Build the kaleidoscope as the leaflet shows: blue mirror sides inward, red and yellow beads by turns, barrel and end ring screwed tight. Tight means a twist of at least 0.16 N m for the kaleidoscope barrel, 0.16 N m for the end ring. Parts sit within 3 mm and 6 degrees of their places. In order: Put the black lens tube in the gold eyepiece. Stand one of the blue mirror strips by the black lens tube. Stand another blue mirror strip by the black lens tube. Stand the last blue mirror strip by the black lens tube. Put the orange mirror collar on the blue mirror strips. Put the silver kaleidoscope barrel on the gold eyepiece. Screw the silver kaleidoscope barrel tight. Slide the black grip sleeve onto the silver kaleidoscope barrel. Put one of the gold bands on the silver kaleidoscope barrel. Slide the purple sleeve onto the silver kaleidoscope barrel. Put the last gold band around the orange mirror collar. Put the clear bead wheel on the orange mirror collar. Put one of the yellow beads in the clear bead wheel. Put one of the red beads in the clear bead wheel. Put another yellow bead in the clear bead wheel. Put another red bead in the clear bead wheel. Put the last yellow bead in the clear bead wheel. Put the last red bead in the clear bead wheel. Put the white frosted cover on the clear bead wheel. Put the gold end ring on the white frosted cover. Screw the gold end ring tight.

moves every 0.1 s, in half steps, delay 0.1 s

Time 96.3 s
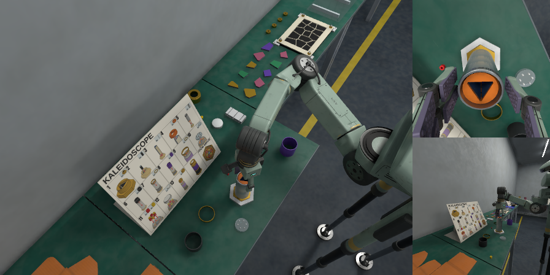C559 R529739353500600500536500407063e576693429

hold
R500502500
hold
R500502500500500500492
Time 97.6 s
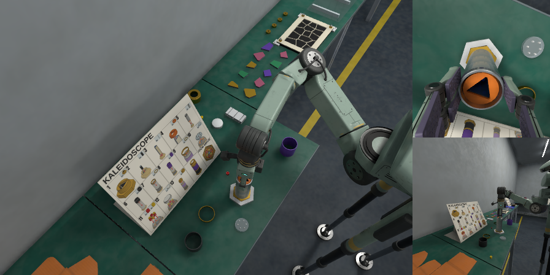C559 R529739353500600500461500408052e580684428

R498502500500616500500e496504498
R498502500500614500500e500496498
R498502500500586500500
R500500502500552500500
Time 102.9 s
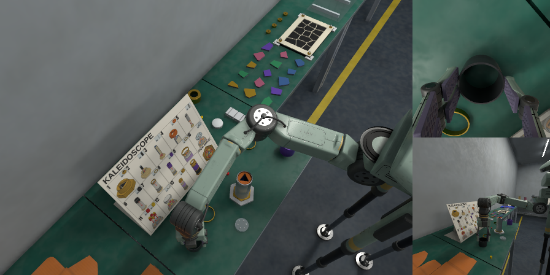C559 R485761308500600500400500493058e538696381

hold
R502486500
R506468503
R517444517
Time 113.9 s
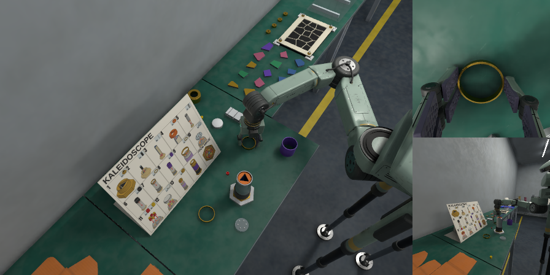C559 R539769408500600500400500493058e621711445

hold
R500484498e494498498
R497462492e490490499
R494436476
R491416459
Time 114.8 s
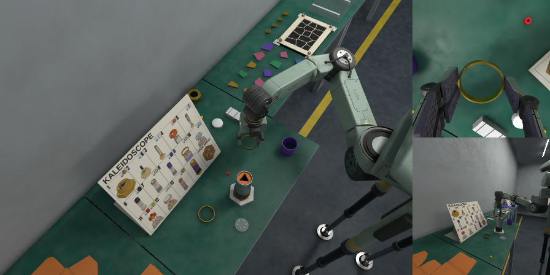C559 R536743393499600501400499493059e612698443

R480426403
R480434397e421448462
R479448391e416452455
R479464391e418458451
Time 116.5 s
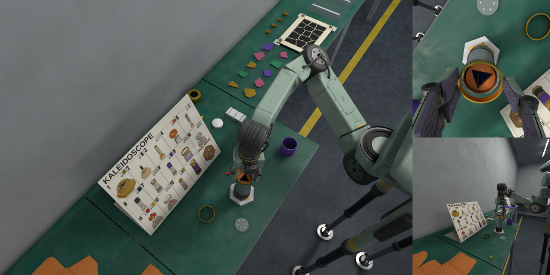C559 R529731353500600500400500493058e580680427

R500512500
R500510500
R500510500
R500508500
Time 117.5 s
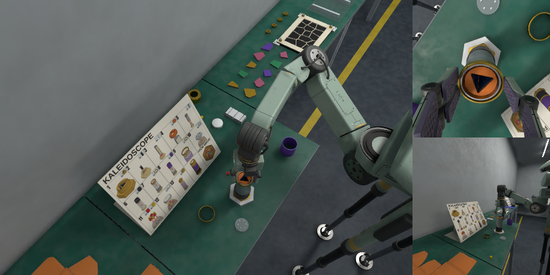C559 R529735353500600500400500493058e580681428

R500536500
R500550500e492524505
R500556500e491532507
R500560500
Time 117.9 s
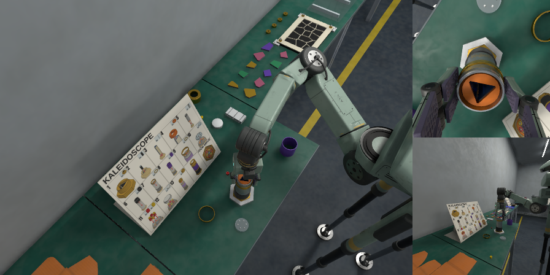C559 R529742353500600500400500493058e579684428

R500552502
R500542500
R500528500
R500512500502500500500
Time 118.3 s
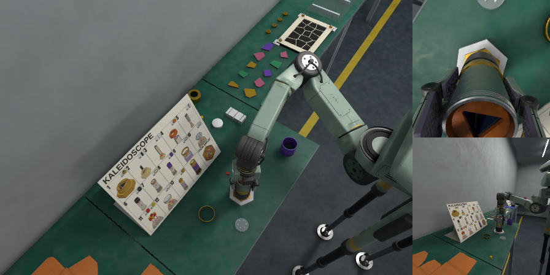C559 R529753353500600500400500493058e578690430

hold
hold
R500500500500500500511
hold
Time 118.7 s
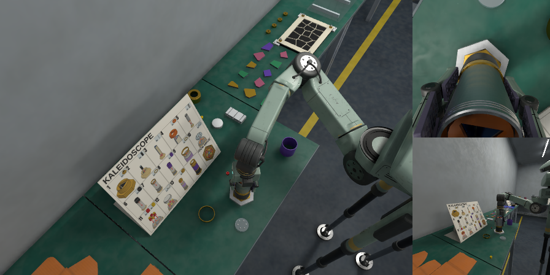C559 R529754353500600501400500493058e577690429

hold
hold
hold
hold
R500488500
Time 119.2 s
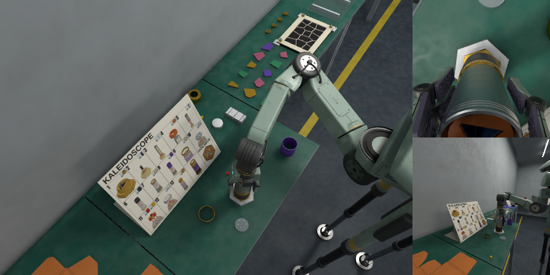C559 R529754353500600501400500493069e577690429

R500472500
R500448500
R500430500
R500416502
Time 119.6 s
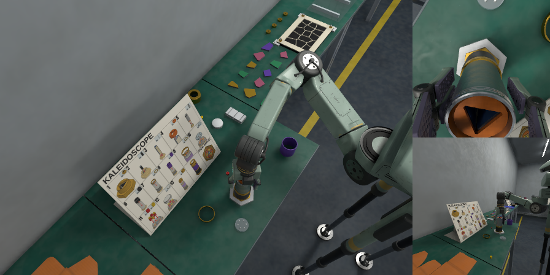C559 R529748353500600501400500493069e578687429

R500412502e509470493
R505418510
R509436517
R512454519
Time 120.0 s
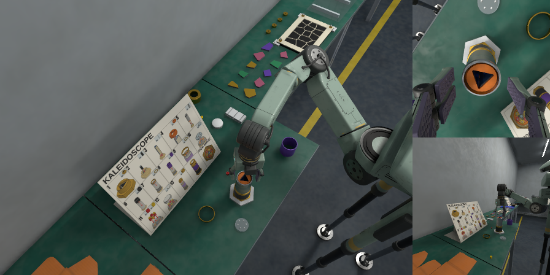C559 R529731354500600501400500493069e581680428

R509472513
R505486508
R502496504
hold
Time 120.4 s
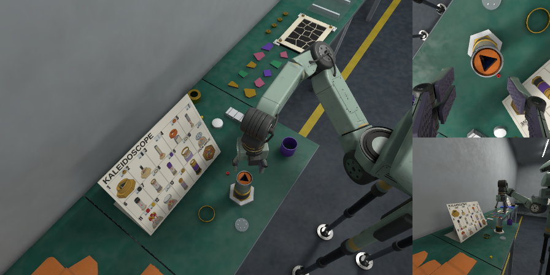C559 R531723357500600500400500493069e585678428

hold
R500500500498500500500
B498500502
R500500500500500500500 B495499505
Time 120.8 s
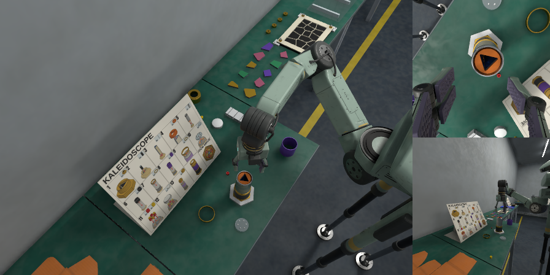C559 R531723357500600500400500493069e585678429

B495499504
hold
hold
hold
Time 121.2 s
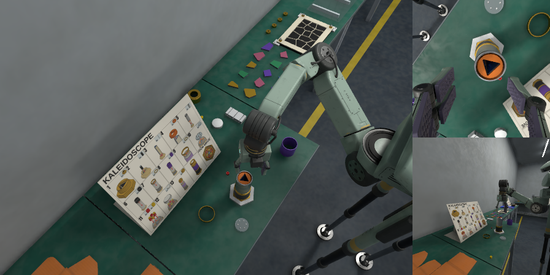C559 R533723355500600500400500492069e585678427

hold
R511504509500500500511
R524510524500498500500
R544520547498494500500
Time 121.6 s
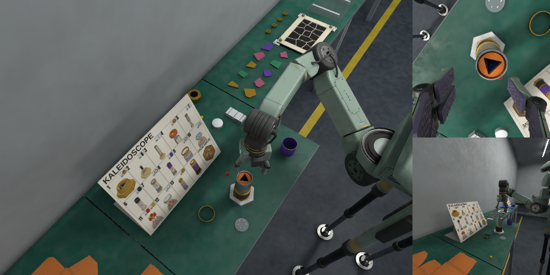C559 R534724357500600500400500492072e586678428

R559528564496490500500
R568536575494486498500e596564553
R572540583494484498500e613556542
R574544585494482498500e631546531
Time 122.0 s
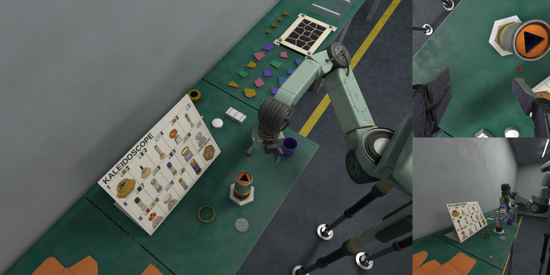C559 R546731371500600497401499483080e602687437

R574544581494480496500e636532516
R576548579494478496500e635536504
R576546575496480496500e630530493
R579546566496484496500e627524481
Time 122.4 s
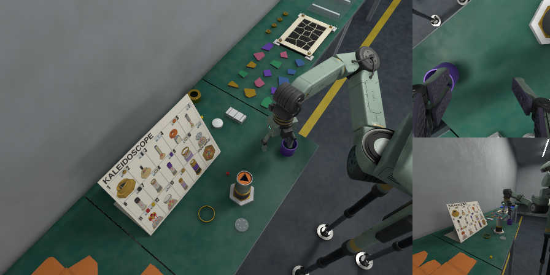C559 R564742391502600492406499467080e639698442

R574540553498488498500e611530476
R557530536498492498500e579528478
R538520521500494498500e553508482
R519508509e525490488
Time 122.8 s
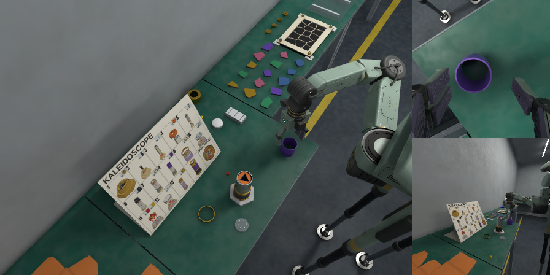C559 R576749399504599489408499461080e657703437

hold
R500500500
hold
R500502500
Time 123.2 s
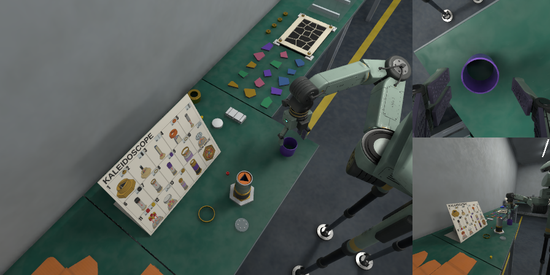C559 R577749400504599490408500460080e658702437

R500510500
R502522502
R502538502
R500546500
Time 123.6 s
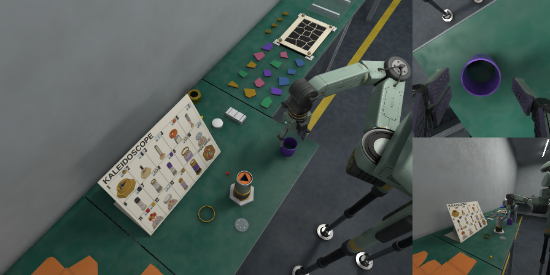C559 R577752400504599490408500460080e659703437

R500542500
R500528500
R500514500
hold
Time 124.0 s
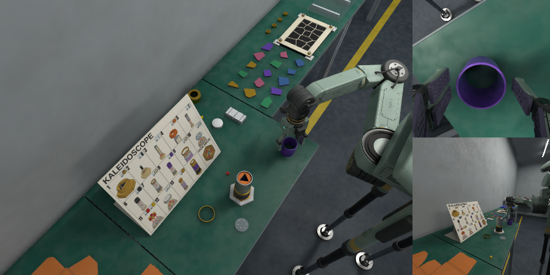C559 R577760400504599490408500460080e659707437

hold
R500500500500500500472
hold
hold
hold
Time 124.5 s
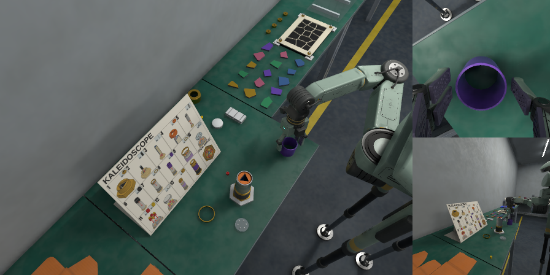C559 R577760400504599490408500460075e659708437

hold
hold
hold
R500500500500500500493
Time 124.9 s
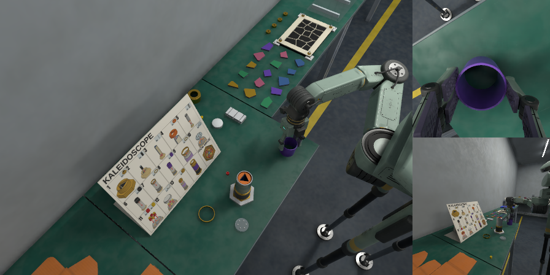C559 R577760400504599490408500460058e659708437

R500500500500500500504
hold
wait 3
R498486498
R492470495
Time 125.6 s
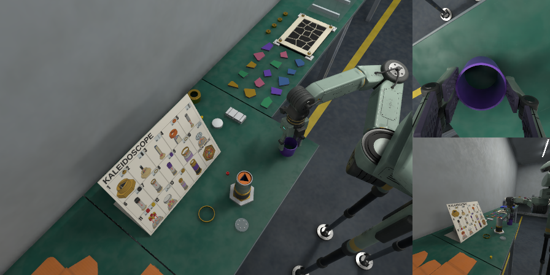C559 R577759400504599490408500460058e659707437

R475450484
R456434471
R441422460
R430418451e399440515
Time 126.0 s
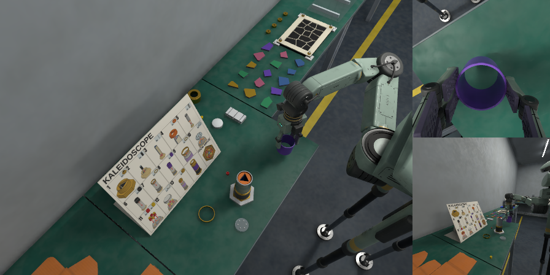C559 R571748395504599490408500460058e652701439

R426420443
R426426441
R427430437
R425434433
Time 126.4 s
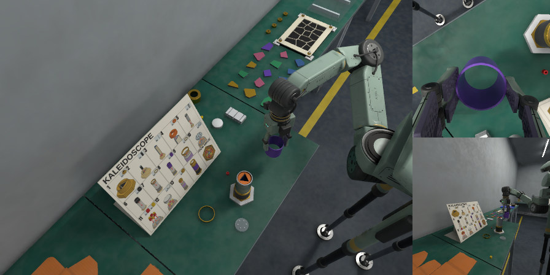C559 R555731383505599491408501460058e629686440

R423440427e388460476
R424448423e380486477
R426458419e381488467
R428470419e383500462
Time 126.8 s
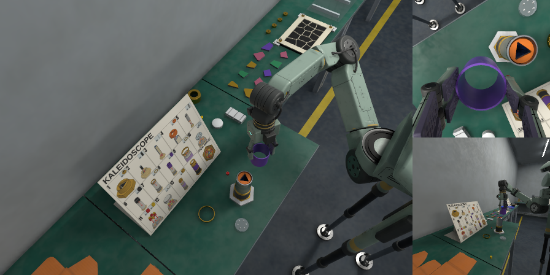C559 R539719367505599490408500460058e605677434

R445492434e409508468
R462512451e442508478
R480526475
R493528492
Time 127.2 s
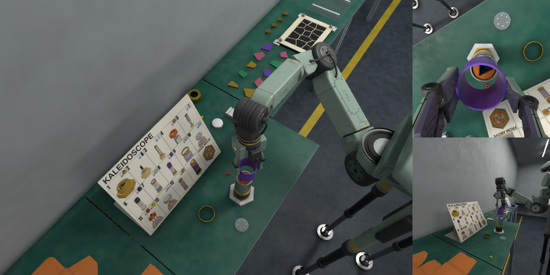C559 R529718354505599490408500460058e585677427

R500520502
hold
hold
R500500500
hold
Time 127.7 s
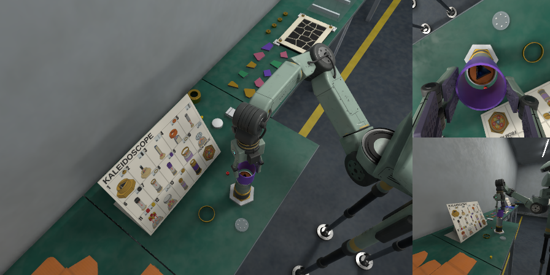C559 R529721354504599490408500460058e584678427

R500504500
R498510500
R498512500
R500512500
R500512500
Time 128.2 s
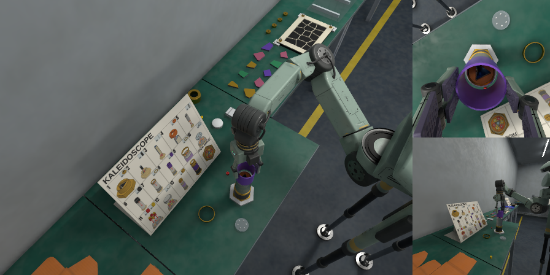C559 R529723354504599490408500460058e584679427

R500512500
R500510500
R500510500
hold
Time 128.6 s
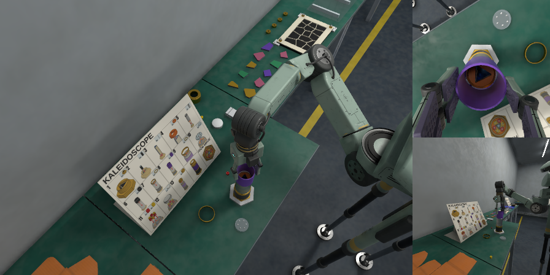C559 R529725354504599490408500460058e584680427

hold
hold
R500510500
R500524500
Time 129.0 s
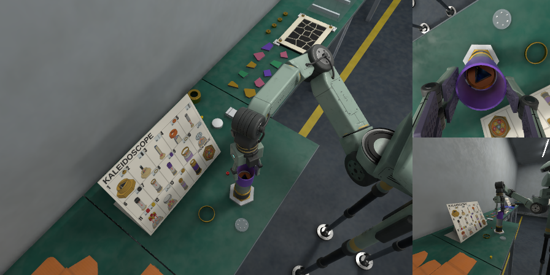C559 R529726354504599490408500460058e584680428

R502538500
R502548500
R500554500
R500552500
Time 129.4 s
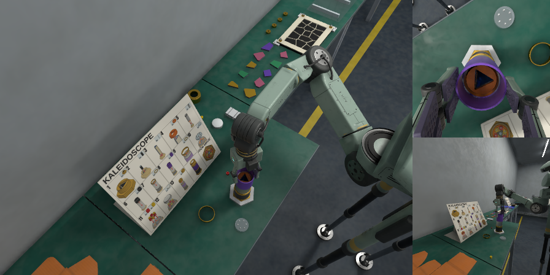C559 R529734354504599490408500460058e584683429

R500542500
R500528500e496518504
R500514500
hold
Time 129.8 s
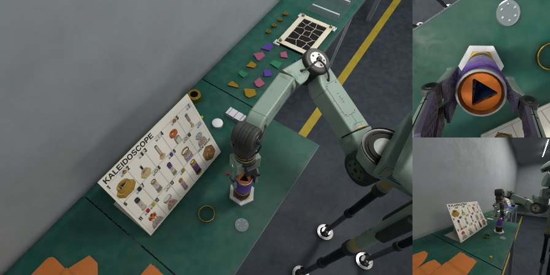C559 R529743354504599490408500460058e583687430

R500500500
hold
R500500500500500500511
hold
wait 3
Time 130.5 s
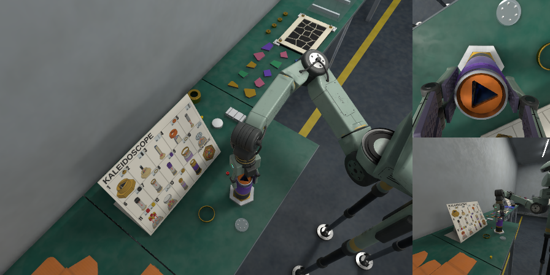C559 R529743354504599490408500460060e583688430

hold
hold
hold
R500486500
R500470500
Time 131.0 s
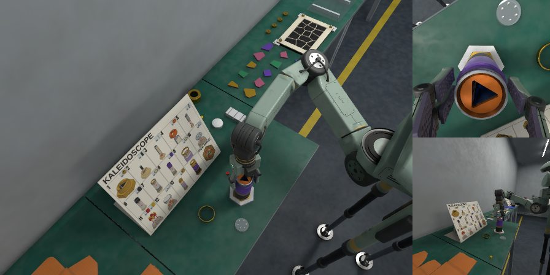C559 R529743354504599490408500460069e583688430

R500450500
R500440498500500500511
R493444490
R484456477
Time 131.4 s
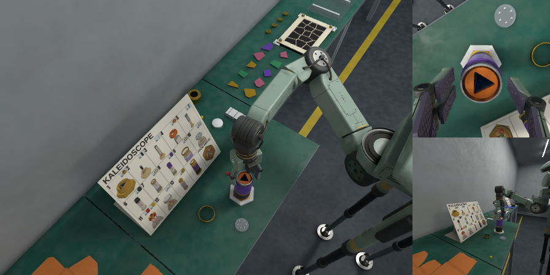C559 R529734354504599490408500460069e584683429

R467464454502500500500e447480460
R449472434504500502500e416502446
R437494428506500502500e407512439
R431522435506500502500e421510438
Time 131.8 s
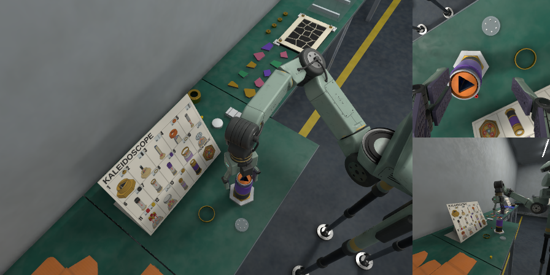C559 R522725345504600492408500460080e574680421

R432552453504500504500e438514448
R433574465504500506500e447526458
R443590482506500506500e458536471
R449600494506500504500
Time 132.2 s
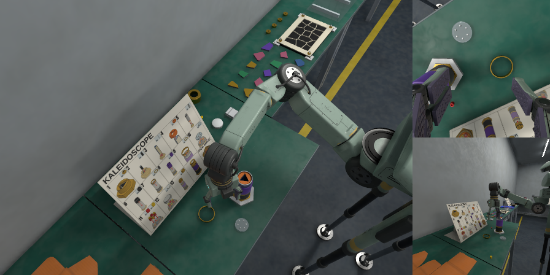C559 R508735333503600496408501460080e559684409

R456598501504500504500
R462590507
R475566508502500504500
R484544507
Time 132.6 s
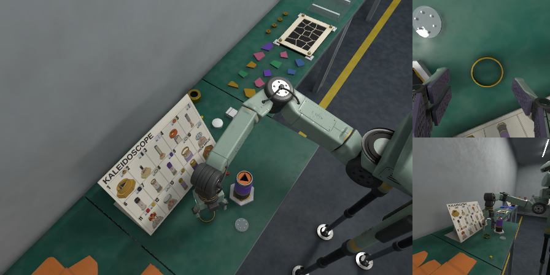C559 R498755332502600499408501460080e552693405

R492520505
R498506502
hold
hold
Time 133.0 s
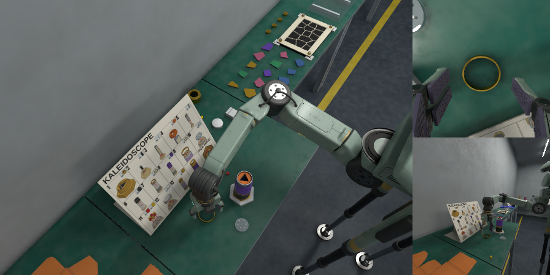C559 R496761333500600500408500460080e551695404

R500508500
R500516500
R500528500
R500532500
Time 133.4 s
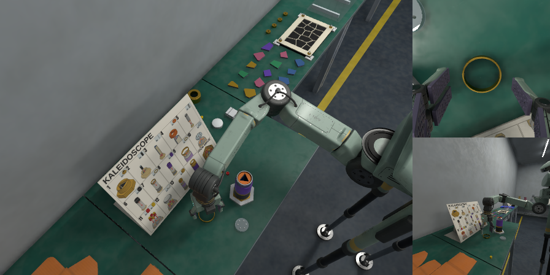C559 R496762333500600500408500460080e551696405

R500528500
R500520500
R500510500
hold
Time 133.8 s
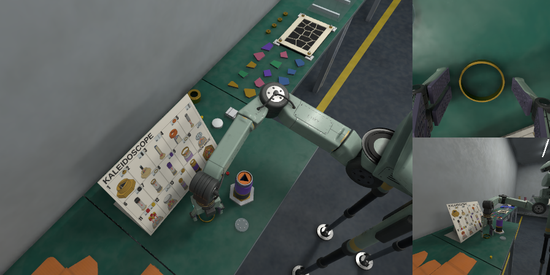C559 R496768333500600500408500460080e551699405

hold
R500500500500500500474
hold
hold
hold
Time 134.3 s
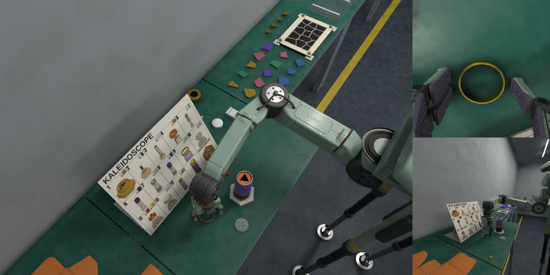C559 R496768333500600500408500460075e551699405

hold
hold
hold
R500500500500500500495
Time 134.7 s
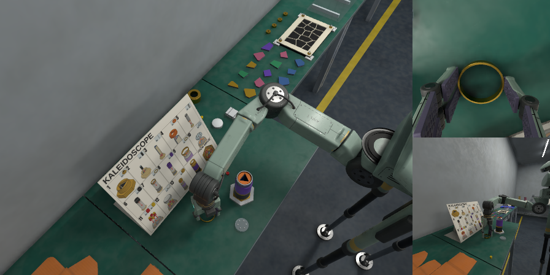C559 R496768333500600500408500460058e551699405

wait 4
R500486500
R500468500
R502440504
R507416508
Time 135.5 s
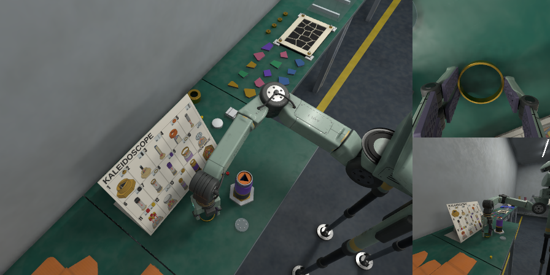C559 R496765333500600500408500460058e551697405

R513400513
R521396518
R534398526e536456521
R548404533e544458529
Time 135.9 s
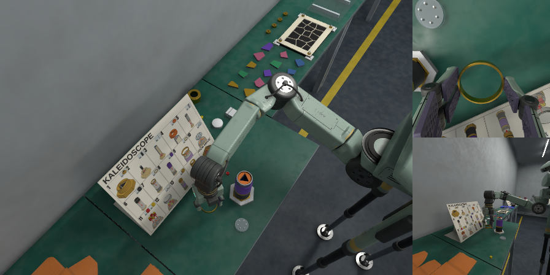C559 R499745336500600500408500460058e556687407

R563422540e555464540
R578434547e566470547
R590456550e574482555
R590480546e572494553
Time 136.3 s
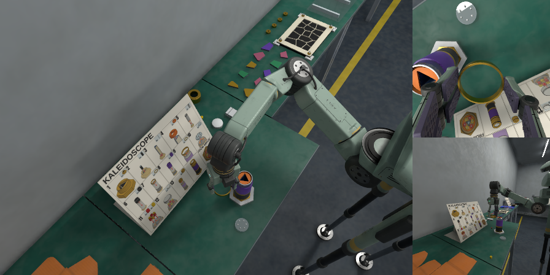C559 R512727344499600500408499460058e567679415

R575500537
R558514528
R529524516
R508528505
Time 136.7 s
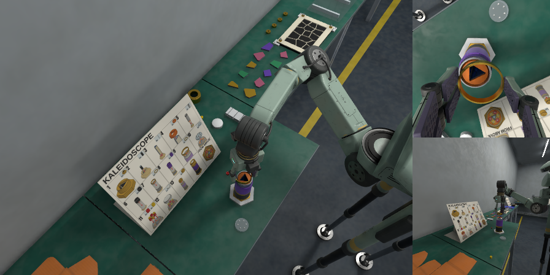C559 R529727353500600500408500460058e582680426

R500518500
hold
R500500500
hold
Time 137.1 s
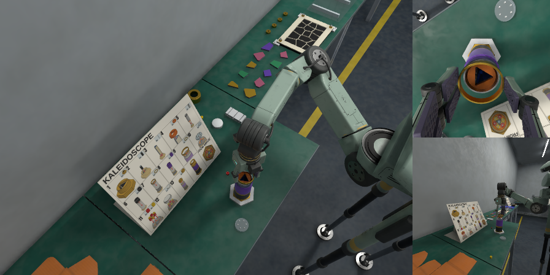C559 R529730353500600500408500460058e581680426

hold
R500504500
R500508500
R500510500
R500512500
R500512500
